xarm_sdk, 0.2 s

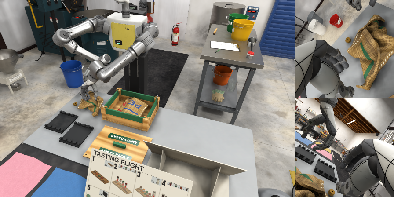R 599 -76 144, 64 -8 -77, 76 -10 64, 31, tips 15 27 134, 25 73 135, 6 75 135, -12 75 131. L 756 37 137, 19 21 -96, 3 98 22, 44, tips 14 -21 134, 25 -81 135, 6 -81 135, -12 -82 132. Base. Camera 1617 712 918, -76 -25 -60, -33 94 2
right.set_servo_cartesian([599.5, -76.0, 144.0, 140.1, -0.3, 82.6])
right.set_gripper_position(252)
right.move_thumb(14.7, 27.0, 133.6)
right.move_index(24.6, 72.8, 135.0)
right.move_middle(6.3, 75.0, 135.0)
right.move_ring(-11.6, 75.3, 131.4)
left.set_servo_cartesian([755.5, 37.0, 137.5, 167.2, 10.1, 175.9])
left.set_gripper_position(362)
left.move_thumb(13.7, -20.6, 134.0)
left.move_index(24.7, -80.7, 135.2)
left.move_middle(6.4, -81.3, 135.3)
left.move_ring(-11.7, -81.5, 131.5)
base.move(0.0, 0.0, 0.0)

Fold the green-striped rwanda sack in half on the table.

right.set_servo_cartesian([599.7, -61.4, 123.7, 133.9, -0.4, 82.6])
right.set_gripper_position(255)
right.move_thumb(14.8, 27.3, 134.1)
right.move_index(24.6, 74.0, 135.3)
right.move_ring(-11.6, 76.1, 131.4)
left.set_servo_cartesian([758.8, 36.1, 115.1, 165.1, 11.3, 173.6])
left.move_thumb(13.7, -21.3, 133.9)
left.move_index(24.7, -80.6, 135.2)
left.move_middle(6.5, -81.7, 135.4)
left.move_ring(-11.7, -81.7, 131.5)
base.move(0.0, -0.1, 0.0)
